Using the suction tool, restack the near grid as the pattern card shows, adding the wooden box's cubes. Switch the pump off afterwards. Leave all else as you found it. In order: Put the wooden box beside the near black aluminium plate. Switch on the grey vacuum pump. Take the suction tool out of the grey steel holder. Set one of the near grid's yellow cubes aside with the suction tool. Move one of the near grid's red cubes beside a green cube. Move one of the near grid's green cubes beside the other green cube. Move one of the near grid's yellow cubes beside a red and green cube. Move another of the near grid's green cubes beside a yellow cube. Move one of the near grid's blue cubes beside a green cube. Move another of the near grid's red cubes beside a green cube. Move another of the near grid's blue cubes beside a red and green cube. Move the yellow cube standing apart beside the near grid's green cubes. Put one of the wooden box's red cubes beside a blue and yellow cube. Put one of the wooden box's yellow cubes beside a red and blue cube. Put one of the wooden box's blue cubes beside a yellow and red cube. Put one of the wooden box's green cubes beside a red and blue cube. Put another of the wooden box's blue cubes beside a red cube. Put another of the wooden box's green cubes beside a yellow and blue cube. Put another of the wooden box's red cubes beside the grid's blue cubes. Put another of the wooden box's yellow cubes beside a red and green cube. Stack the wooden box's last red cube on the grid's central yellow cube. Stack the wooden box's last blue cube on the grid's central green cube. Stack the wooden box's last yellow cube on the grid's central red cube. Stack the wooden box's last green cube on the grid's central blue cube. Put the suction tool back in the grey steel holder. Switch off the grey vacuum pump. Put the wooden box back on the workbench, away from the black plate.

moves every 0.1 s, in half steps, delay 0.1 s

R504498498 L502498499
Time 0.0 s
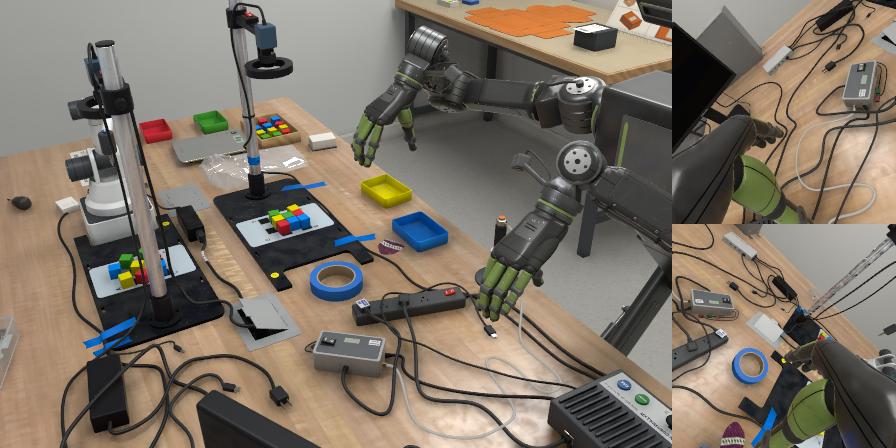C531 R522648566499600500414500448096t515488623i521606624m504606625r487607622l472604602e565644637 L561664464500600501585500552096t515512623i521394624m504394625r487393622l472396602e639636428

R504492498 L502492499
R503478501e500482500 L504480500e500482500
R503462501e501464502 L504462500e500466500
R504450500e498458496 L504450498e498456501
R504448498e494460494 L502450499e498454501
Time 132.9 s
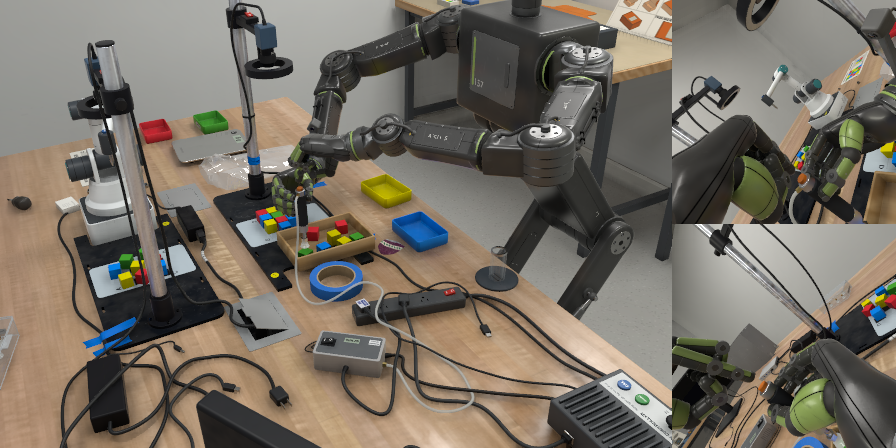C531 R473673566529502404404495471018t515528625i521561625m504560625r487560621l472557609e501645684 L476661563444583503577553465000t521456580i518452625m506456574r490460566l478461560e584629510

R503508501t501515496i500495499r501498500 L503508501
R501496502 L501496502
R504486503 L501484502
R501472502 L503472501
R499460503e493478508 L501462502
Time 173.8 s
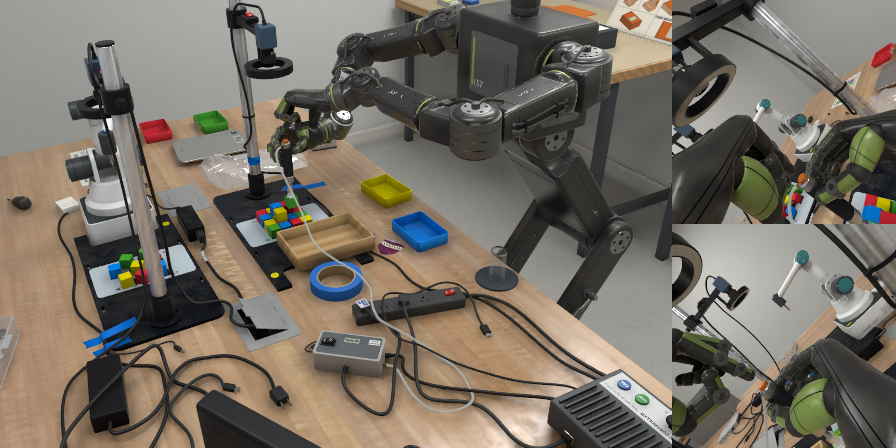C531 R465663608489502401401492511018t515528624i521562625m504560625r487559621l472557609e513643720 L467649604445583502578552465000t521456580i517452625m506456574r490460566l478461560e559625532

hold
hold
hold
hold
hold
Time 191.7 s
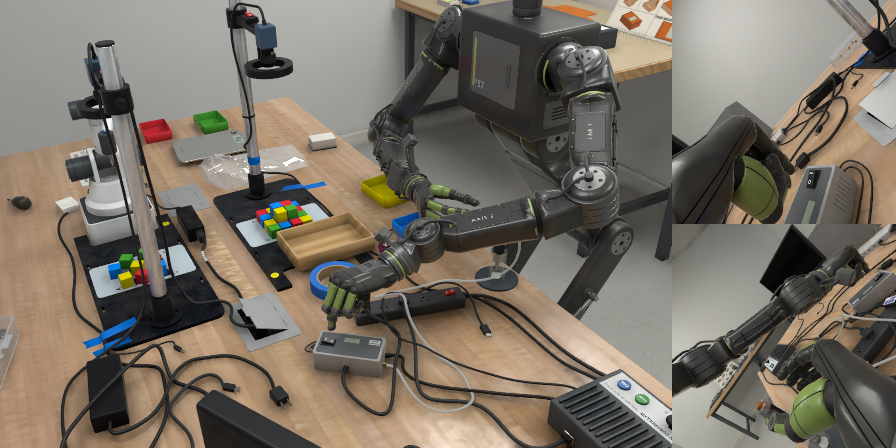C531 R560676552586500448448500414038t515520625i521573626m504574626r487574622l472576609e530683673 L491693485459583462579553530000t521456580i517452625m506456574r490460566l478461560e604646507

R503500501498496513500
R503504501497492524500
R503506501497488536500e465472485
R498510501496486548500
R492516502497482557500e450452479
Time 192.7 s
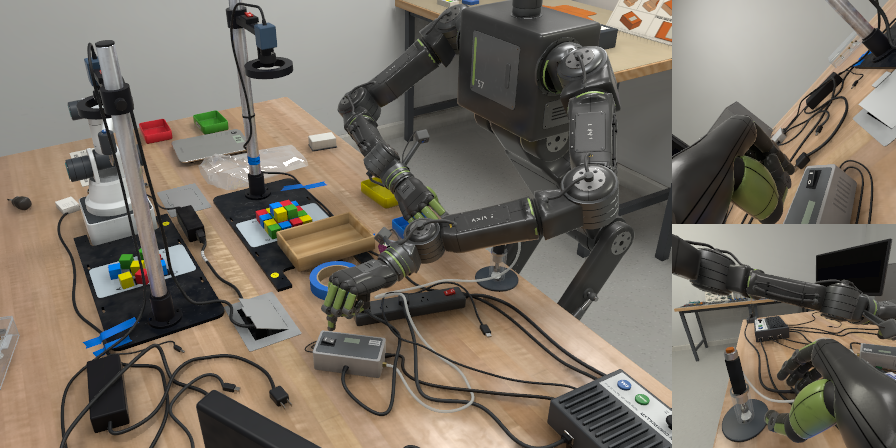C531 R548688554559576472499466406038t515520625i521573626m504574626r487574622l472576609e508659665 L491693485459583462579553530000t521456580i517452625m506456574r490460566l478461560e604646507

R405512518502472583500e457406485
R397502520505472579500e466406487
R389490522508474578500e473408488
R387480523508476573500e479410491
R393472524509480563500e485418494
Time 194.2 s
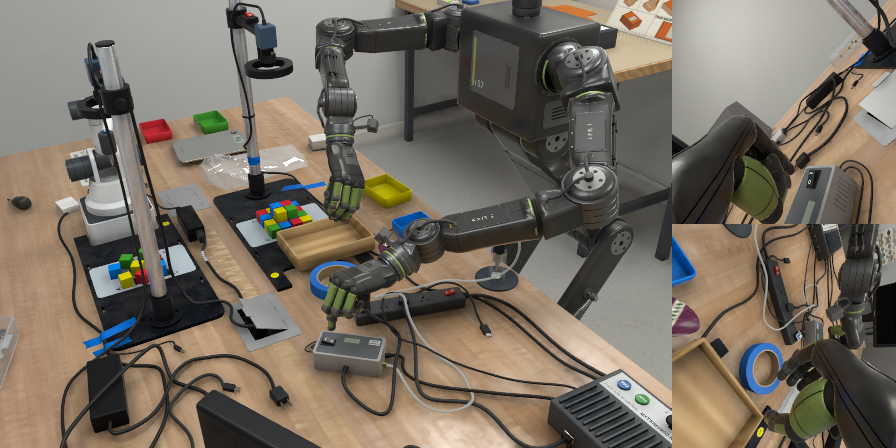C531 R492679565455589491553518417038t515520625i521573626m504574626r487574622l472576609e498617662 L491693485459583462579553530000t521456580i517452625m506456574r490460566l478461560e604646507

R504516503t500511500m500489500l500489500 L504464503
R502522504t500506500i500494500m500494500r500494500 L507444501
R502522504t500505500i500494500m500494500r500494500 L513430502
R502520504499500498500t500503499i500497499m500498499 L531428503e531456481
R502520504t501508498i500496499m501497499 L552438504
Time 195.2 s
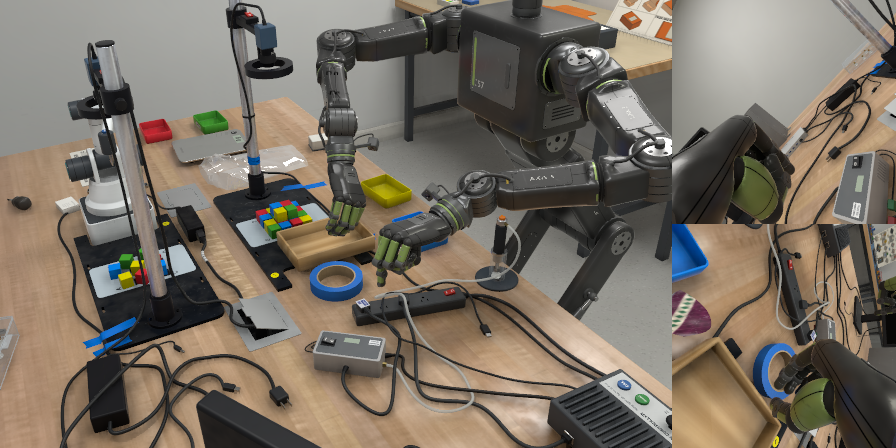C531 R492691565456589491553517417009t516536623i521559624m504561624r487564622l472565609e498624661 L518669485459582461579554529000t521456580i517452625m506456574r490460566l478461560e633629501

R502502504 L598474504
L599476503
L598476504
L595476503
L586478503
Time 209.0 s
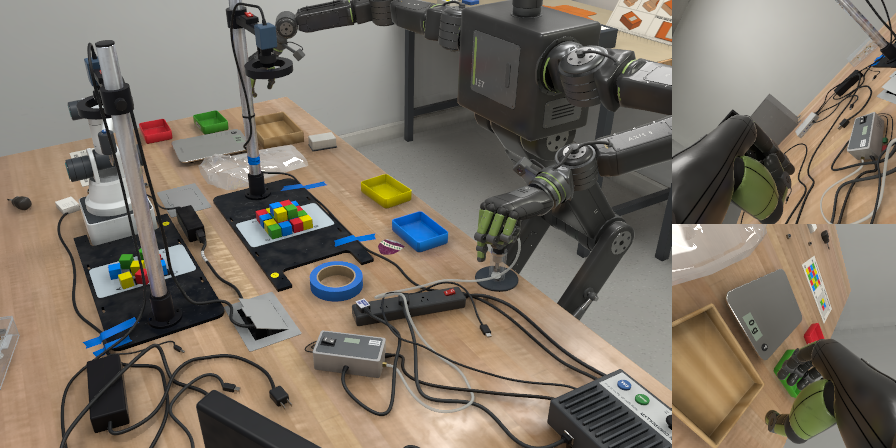C531 R440677759492589544415517451040t515519624i521574625m504574625r488575621l473577609e535619747 L555660486459583461579553530000t521456580i517452625m506456574r490460566l478461560e667612514

R513474520
R505486509
hold
hold
R502498499
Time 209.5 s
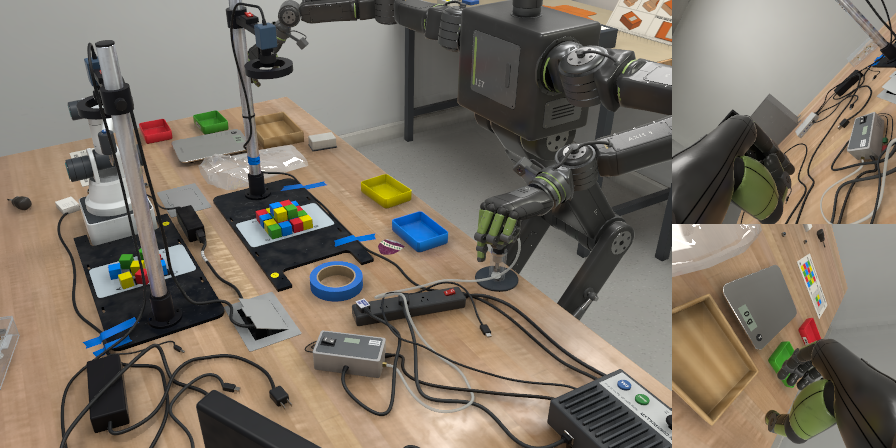C531 R442672764493589545415518451040t515519624i521574625m504574625r488575621l473577609e538619748 L555660486459583461579553530000t521456580i517452625m506456574r490460566l478461560e667612514

hold
hold
hold
hold
hold
hold
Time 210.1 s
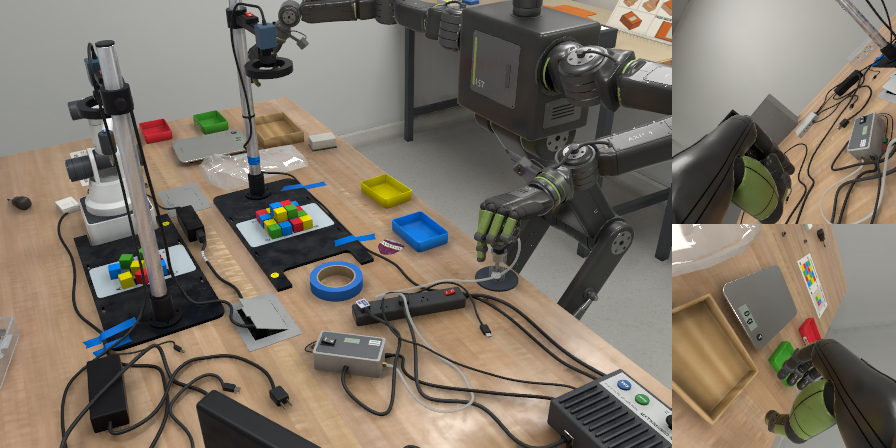C531 R442672764493589545414518451040t515519624i521574625m504574625r488575621l473577609e538619748 L555660486459583461579553530000t521456580i517452625m506456574r490460566l478461560e667612514

hold
hold
hold
hold
hold
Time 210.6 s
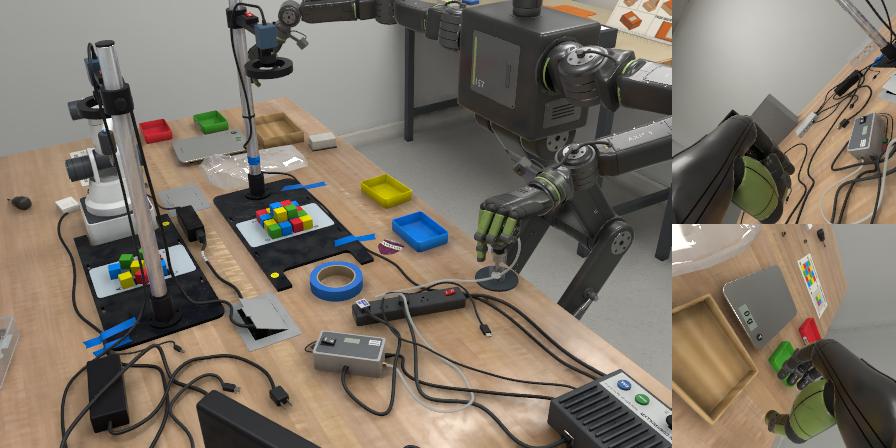C531 R442672764493589545414518451040t515519624i521574625m504574625r488575621l473577609e538619748 L555660486459583461579553530000t521456580i517452625m506456574r490460566l478461560e667612514

done
